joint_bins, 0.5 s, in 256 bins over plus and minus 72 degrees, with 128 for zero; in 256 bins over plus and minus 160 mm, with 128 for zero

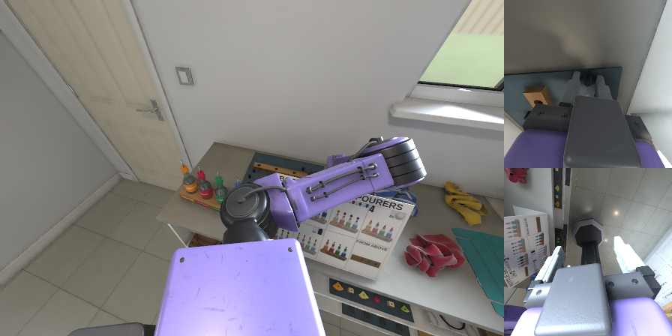R joints 143 19 59 83 104 110 -166, 484 -73 433, 0 0 -100, 0 -100 0, 94. L joints 108 6 -42 90 76 -51 -99, 434 522 27, -1 0 -100, -61 -80 1, 30. Torso joints 825. Base. Head 85 46. Camera 58 81 703, 6 69 -72, 100 -9 0

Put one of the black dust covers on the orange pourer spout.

128 128 128 128 128 128 128 255 128 128 128 127 128 128 128 1 128 128 128 128 128 128
